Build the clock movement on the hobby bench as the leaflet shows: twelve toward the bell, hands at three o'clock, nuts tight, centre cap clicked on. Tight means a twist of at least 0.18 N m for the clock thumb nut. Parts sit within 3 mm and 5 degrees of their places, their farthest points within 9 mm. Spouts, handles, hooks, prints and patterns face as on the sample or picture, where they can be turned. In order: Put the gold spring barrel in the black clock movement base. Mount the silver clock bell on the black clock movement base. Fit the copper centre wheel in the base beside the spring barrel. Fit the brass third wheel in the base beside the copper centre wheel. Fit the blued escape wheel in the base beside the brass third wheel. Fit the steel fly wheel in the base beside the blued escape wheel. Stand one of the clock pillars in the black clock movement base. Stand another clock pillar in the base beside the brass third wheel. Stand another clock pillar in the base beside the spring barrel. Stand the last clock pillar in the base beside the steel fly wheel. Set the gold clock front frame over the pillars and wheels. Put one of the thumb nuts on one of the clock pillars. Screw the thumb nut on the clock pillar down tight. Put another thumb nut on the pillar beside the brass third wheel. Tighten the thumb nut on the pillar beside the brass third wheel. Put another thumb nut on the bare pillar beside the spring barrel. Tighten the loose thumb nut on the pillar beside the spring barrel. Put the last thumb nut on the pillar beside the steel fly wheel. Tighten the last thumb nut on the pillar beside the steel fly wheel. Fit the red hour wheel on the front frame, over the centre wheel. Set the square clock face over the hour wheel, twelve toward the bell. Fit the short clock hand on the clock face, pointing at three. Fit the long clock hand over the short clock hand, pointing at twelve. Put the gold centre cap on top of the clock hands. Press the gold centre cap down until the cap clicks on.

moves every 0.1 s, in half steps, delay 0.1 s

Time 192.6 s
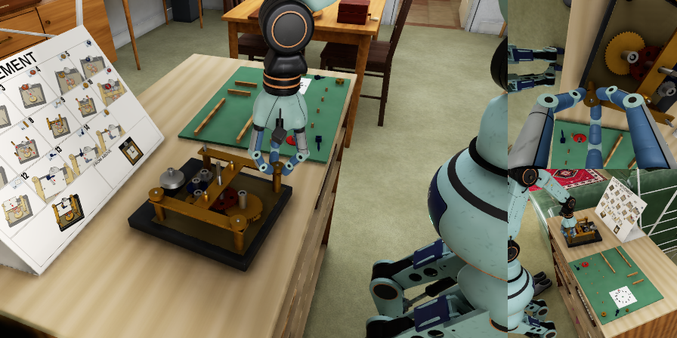C538 R511604387498600498423500564018t500481647i514505645m490513645e572479394

R504498502500512500500t501525486i477494486m511469484
Rt501525486i477496487
Rt501524486i478496487
Rt501519491i483497491m510476489
Rt500507497i494499497m504494497
Rt500499500i501500500m499500500
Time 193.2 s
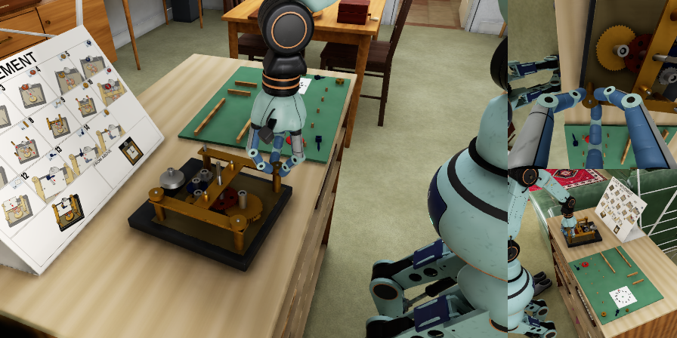C538 R511604387498600498430500571018t500481647i514504645m490514645e572479394

Rt500497500i502501500m497501500
Rt500495500i503502500m495501500
Rt500493500i506507500m491501501
Rt500496499i506508500m489498501
Rt500498500i505507501m493497502
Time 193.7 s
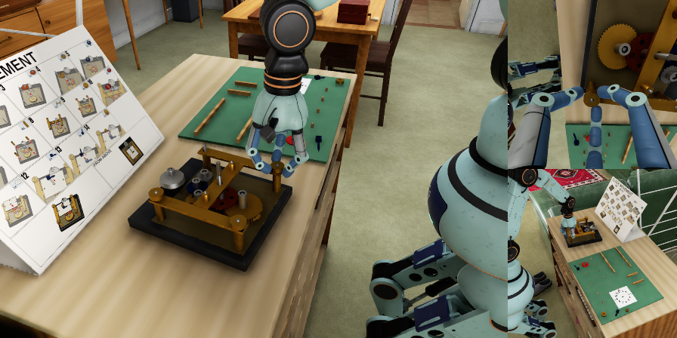C538 R512604387498600498430500571030t500475647i519508646m484516645e573478394

R500500500i502503501m496497501
R500498500
R500496500i499500500
hold
hold
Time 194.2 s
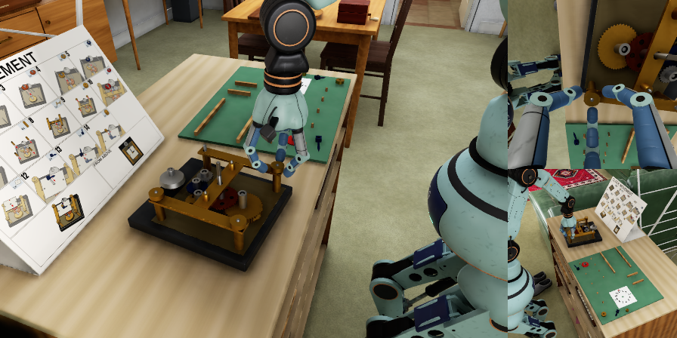C538 R512603387498600498430500571036t500474647i522513646m478513647e573478394

hold
R500502500t500506500i491495500m505497500
R501504499
Rt500506500i496498500
Rt500506500m505497500
Rt500501499i498499499m502499499
Rt500508496i487492494m511493494
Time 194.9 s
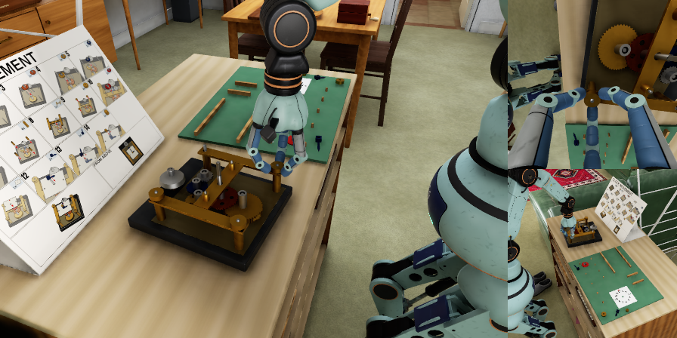C538 R512604387498600498430500571023t500481647i517510647m483510647e573478394

Rt500514492i479488488m518489489
R500500500500506500500t500519490i475485484m523487485
R500500500500532500500i475486484m523487485
R501498501500558500500i475487483m524486484
R501498501499562499500t500519490i473488483
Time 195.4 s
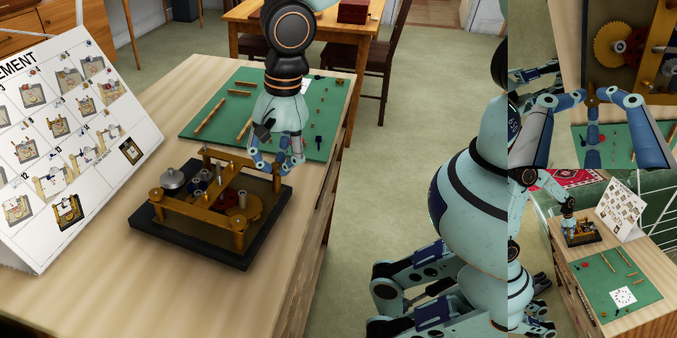C538 R512604387497600499448499585019t500483646i516505646m487511645e573478394

R500498500499552499500t500521488i469489479m524481481
R500498500500530500500t500524486i465490476m525477478
Rt500525485i462491474m525475477
Rm524474477
Ri462492474m523473477
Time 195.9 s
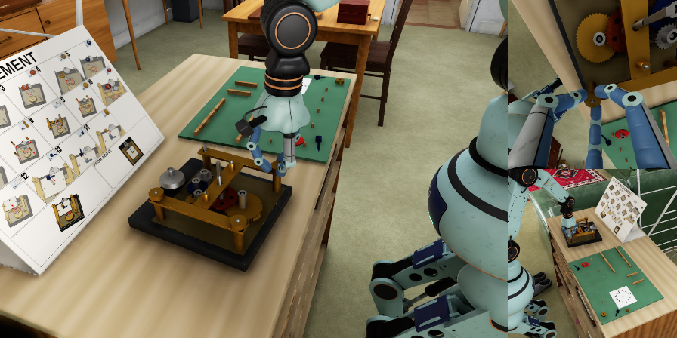C538 R512604387497600499469500595018t500483645i517503646m489513645e573478394

hold
Ri461494474m523472477
Rt501524485m522471476
R499496501
Rt501525485i461494474m522470476
R500496500t501525485i465488474
Rt501526484i470483475
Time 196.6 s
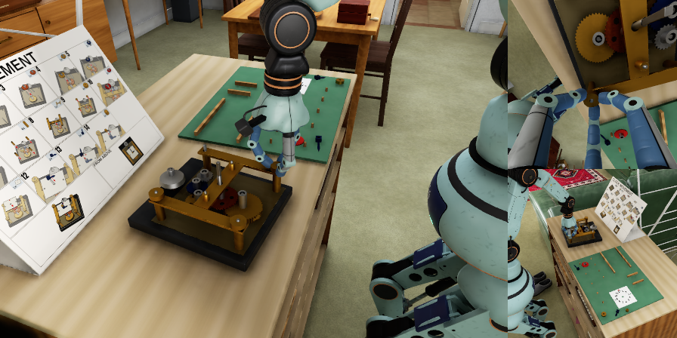C538 R512604387497600499469500595018t500482646i509513645m487510645e573478394

Rt501526485i472481477
R501496499500510500500
R501496499500522500500
R501496499500524500500t501526484i472481477
hold
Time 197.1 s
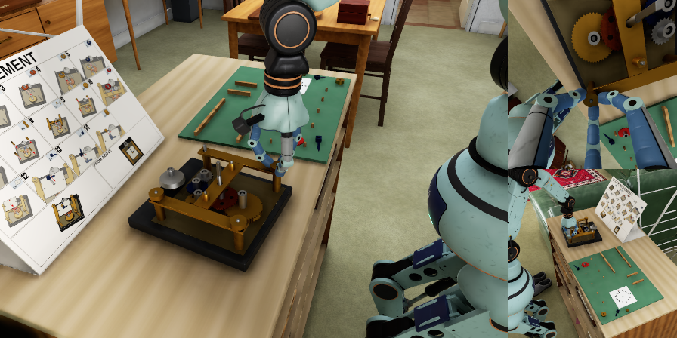C538 R512604387497600499478500597018t500482646i510512645m487510645e573478394

Rt501527484i473480477
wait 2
Rt500514493i485489491m514486490
Rt500500499i499500500m501500500
Rt500498500i501501500m498501500
Rt500496500i503502500m496501500
Rt500495500i507502499m494501499
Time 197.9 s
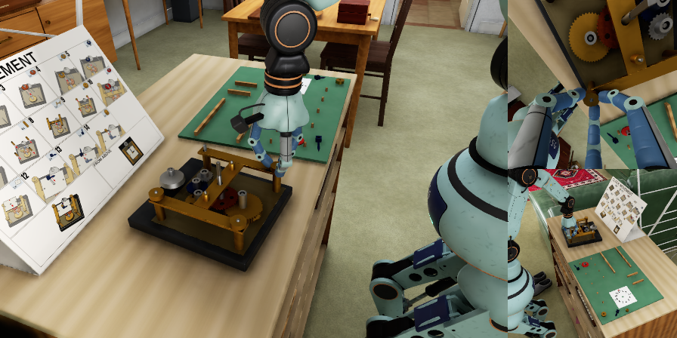C538 R512604387497600499481500598022t500480646i512512646m486512646e573478394

R501500499500502500500i509501500m493500500
Rt500498500i507500500
Ri504499501m497500501
R500492500
R500474503
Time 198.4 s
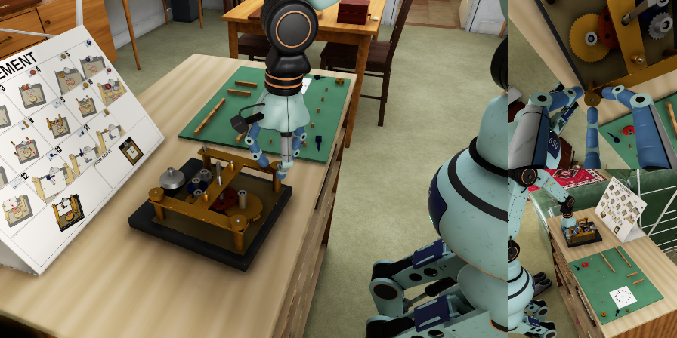C538 R512603387497600500482500598034t500475646i521513646m478512646e574478394

R508466520
R523470553500498500500
R536484587
R545498611501498499500
R549508621501496499500
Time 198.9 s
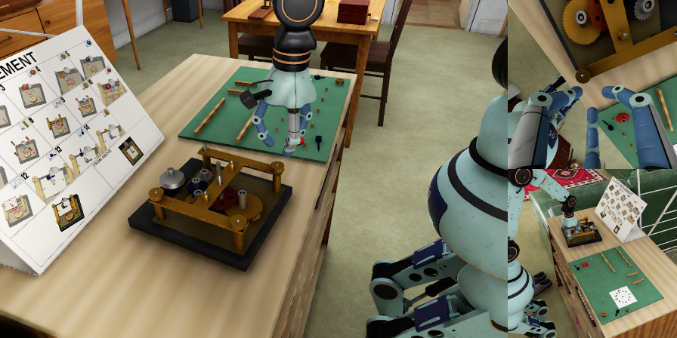C538 R517597400497600499481500598034t500475646i521513647m478513646e582474399

R552512624501496499500
R553514626
R553514626503496497500
R555514627503494497500
R553512626
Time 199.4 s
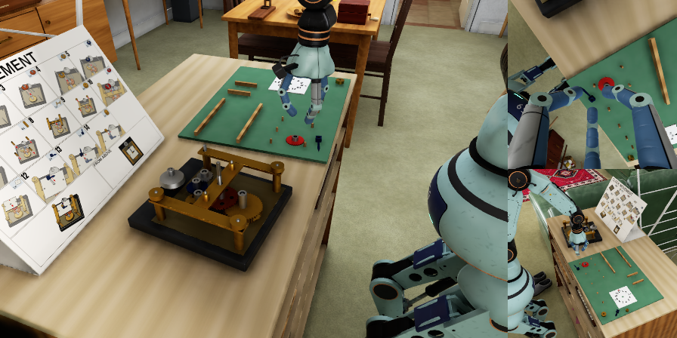C538 R532600434498600499477501597034t500475646i521513647m478513646e585474408

R553512626503496500500
R553514626503494497500
R552514627
R552514627503496497500
R553514626
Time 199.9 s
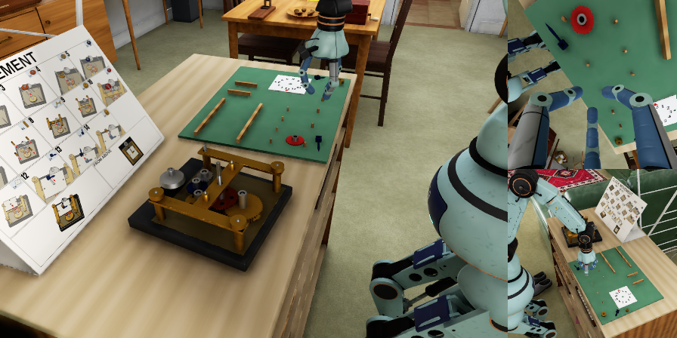C538 R546603468499600499473501596034t500475646i521513647m478513646e584479423

R552514624503496500500
R552514627501496499500
R552514627503496497500
R551514620503496497500
R544514604
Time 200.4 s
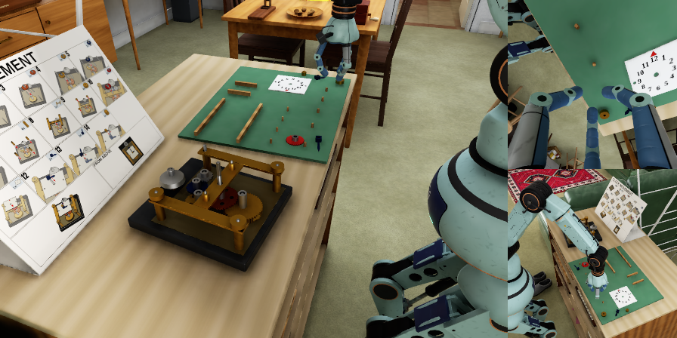C538 R560607501500600499470501595034t500475646i521513647m478513646e585488443

R533516579
R520520547
R508518523503498500500
R504510510
R501506504
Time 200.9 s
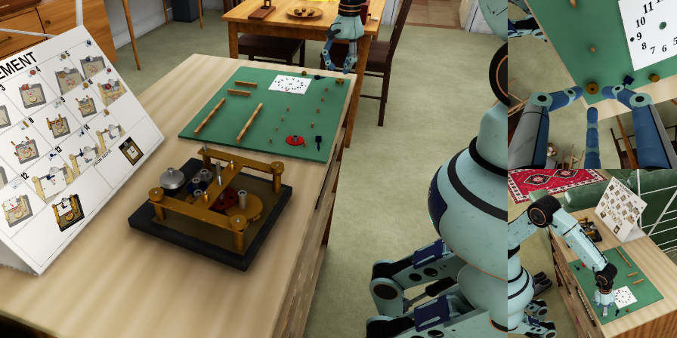C538 R566611516500600500468500595034t500475646i521513647m478513646e586495451

hold
R500500500
hold
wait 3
R499502499
hold
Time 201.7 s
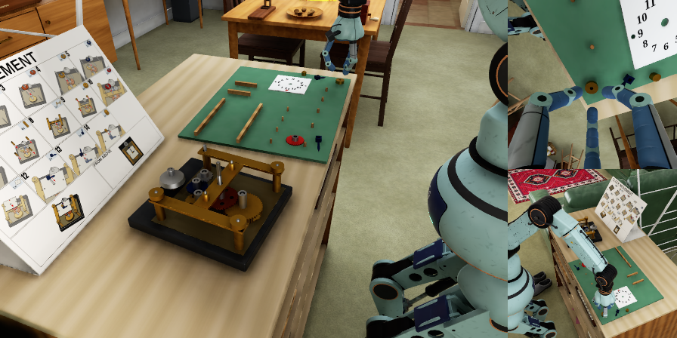C538 R567611517500600501468499595034t500475646i521513647m478513646e586495451

hold
hold
R501512499497502500500
R503524500
R501532501
R500536500
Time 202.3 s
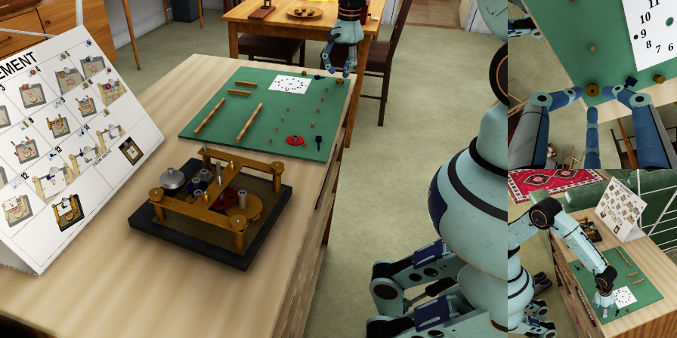C538 R567615517500600499469501595034t500475646i521513647m478513646e586497454

R500530500500502500500
R501520499
hold
R500502500
hold
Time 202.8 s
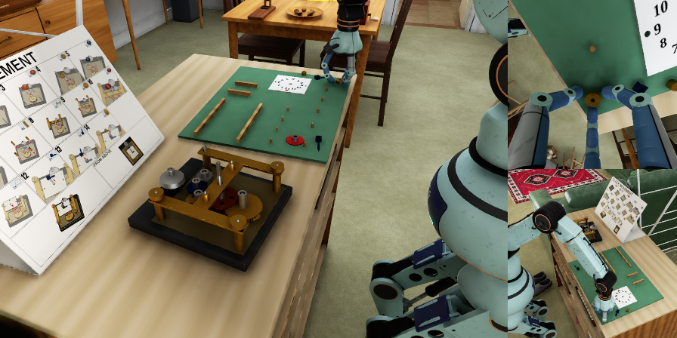C538 R567620516500600499470501595034t500475646i521513647m478513646e585499455

hold
Rt500504500i496497500m504498500
hold
Rt500504500i496497500m504498500
Rt500504500i496498500m504498500
Rt500502500i499500500m501499500
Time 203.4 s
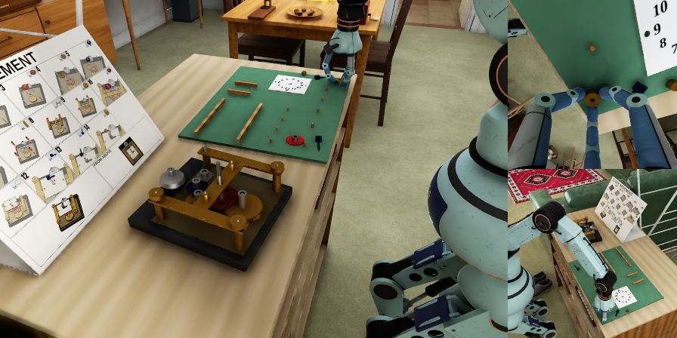C538 R567620516500600499470501595025t500480646i517510647m482510646e585499455

Rt500502499i495497498m504497498
Rt500505498i491495496m508495496
Rt500507497i489494495m511494495
R500494500m510495495
R500482500i491495495
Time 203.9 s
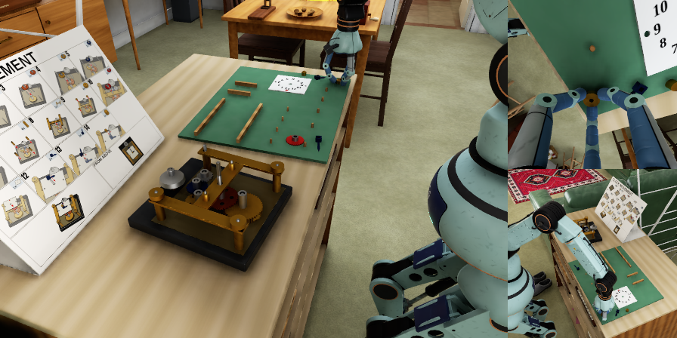C538 R567620516500600499470501595020t500481646i515509646m484509646e585499455

R493468493500492500500t500507497
R481460477500482500500m508495496
R463460452500466500500
R442468428500448500500
R429476410499430499500
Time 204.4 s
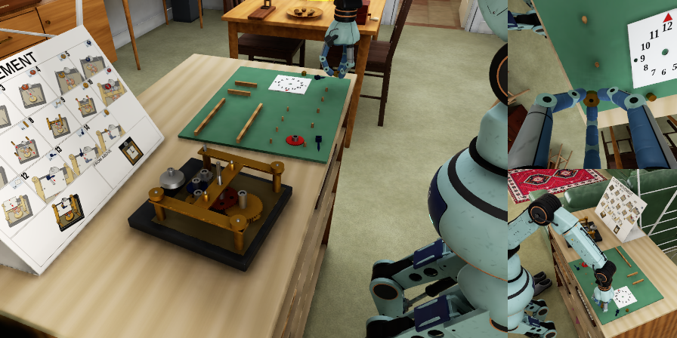C538 R559611507500600500447500585020t500481646i515508646m484508646e583492446

R425482406499420499500
R426486408500414500500
R430488412500414500500
R433488418499414501500
R437488422497412500500
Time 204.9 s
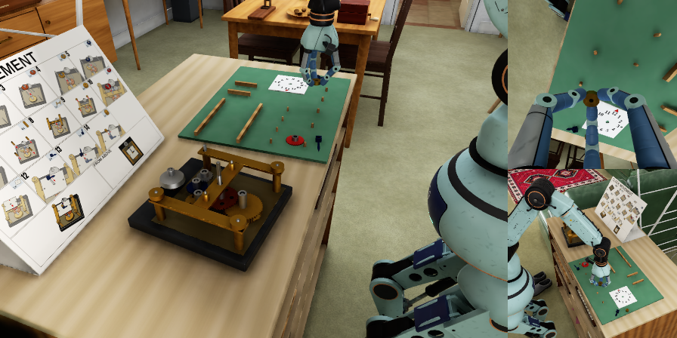C538 R539607482501600500402501522020t500481646i515508646m484508646e577485431

R440488425499412499500
R440488425500412500500
R441488426499414501500
R442488428499414501500i492495496
R441488429499412501500
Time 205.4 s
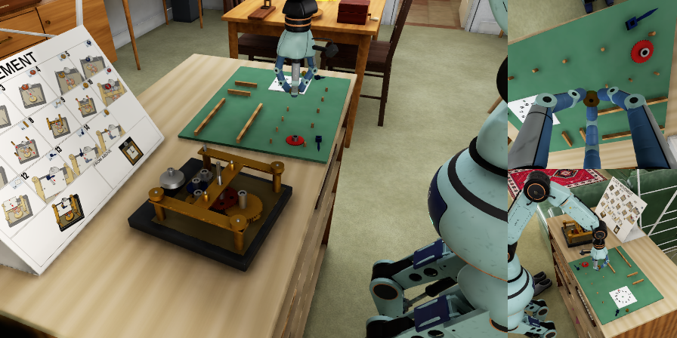C538 R523604462501600501418501443020t500481646i515508646m484508646e573483421

R442490428499412501500
R442490428499412499500
R441488426499412499500
R440488425499414501500
R440488422499414501500
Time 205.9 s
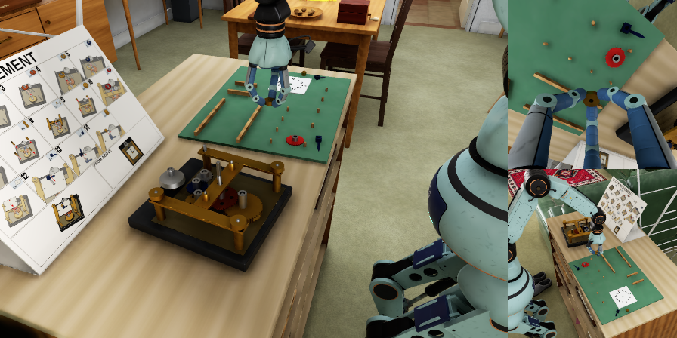C538 R509601444501600501480501402020t500481646i515508646m484508646e569484415

R434488419499412501500
R433488415499412501500
R429486410499414501500
R425486406499416501500
R426488408499426501500
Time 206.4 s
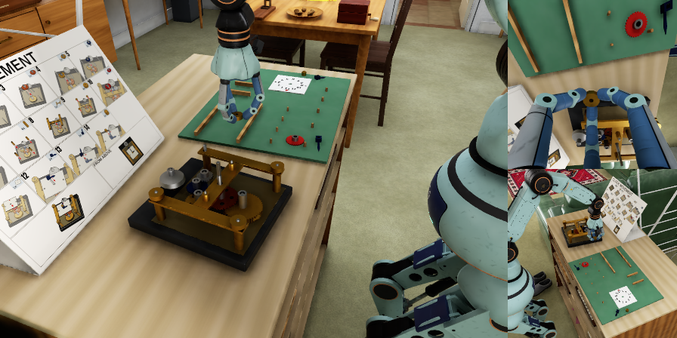C538 R488597418500600501564500423020t500481646i515508646m484508646e560488405

R436492418499442501500
R451498437499458501500
R471508464499478501500
R486510483499490501500
R493508493
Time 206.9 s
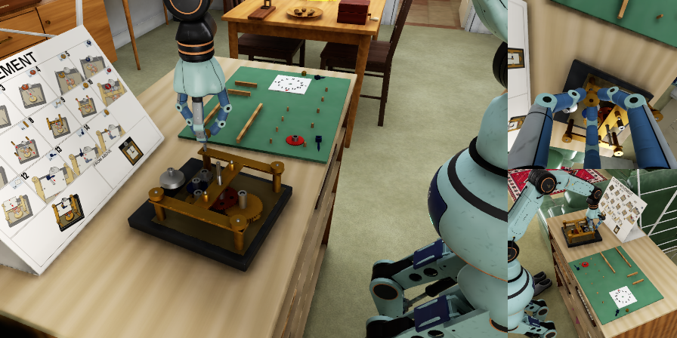C538 R477597404500600500586500449020t500481646i515508646m484508646e553493399

R497504497499498501500
hold
R500500500500500500500
Rt500508496i493494496
hold
R500502500501500501500
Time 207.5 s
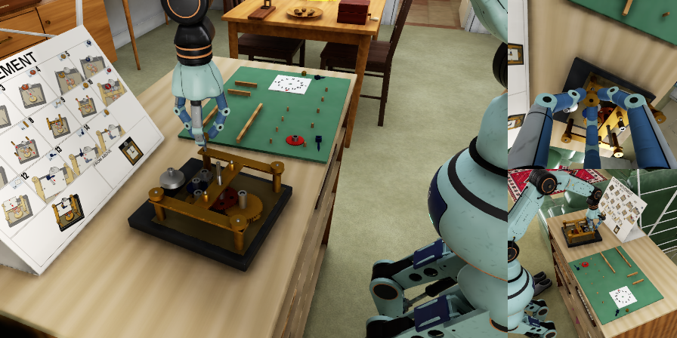C538 R476598403500600500587500450020t500481646i515508646m484509646e552494399

R503508500504500502500
R504514499504500502500
R503514500
R500512500
R500510500
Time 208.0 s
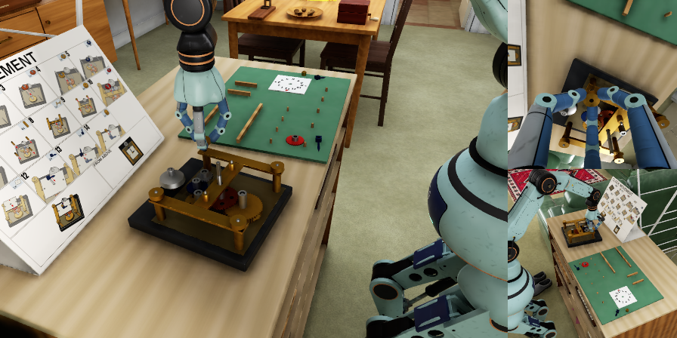C538 R477600403499600502587502450020t500481645i516508646m485509646e552494399

R500512500t500507497i491495496m507494496
R500512500
R500510500500522500500t500505498i495498498m503496498
R499506499500562500500i495497498
R499502499500588500500
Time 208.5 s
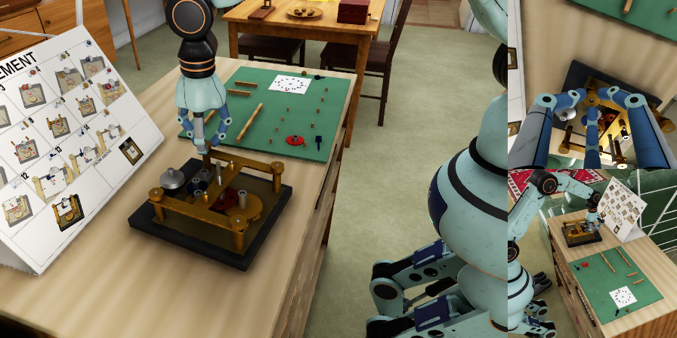C538 R477603404499600502583502445021t500481645i516508646m484509646e551495399

R499502499500596500500i493496497m505495498
R499502499500596500500t500506497i492496496m506494497
R499502499500598500500t500507497i490496496
R497502500499598499500t500508497i491496496m506494497
R497502500499600499500
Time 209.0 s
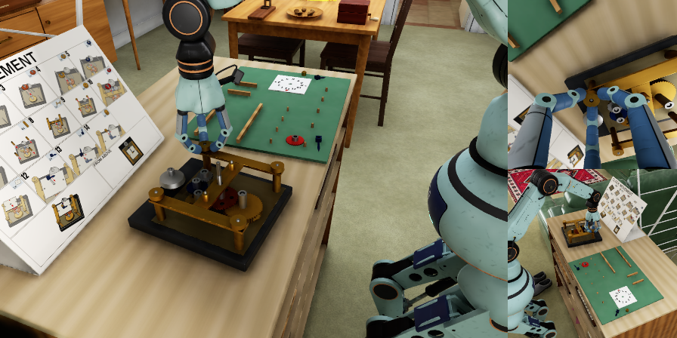C538 R477603403501600503502503400020t500481645i516508646m485509645e550496399

R497502500500598500500
R497502500500598500500
R497502500499598499500
R497502500499596499500
R497502500500598500500
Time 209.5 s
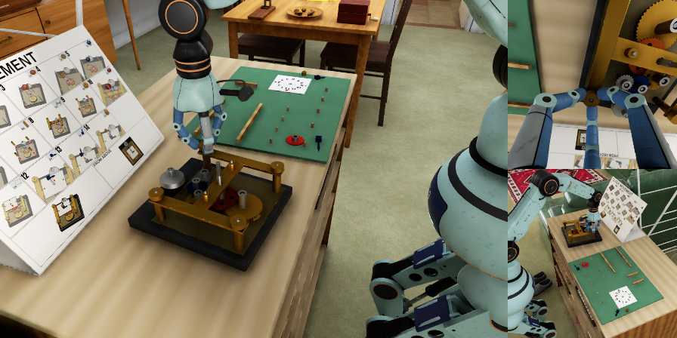C538 R476603403503600500422503437020t500481646i516508646m485508646e549497399

R499502501500598500500
R499500501499598499500
R499500501499598499500
R499502501500576500500
R500502500500538500500
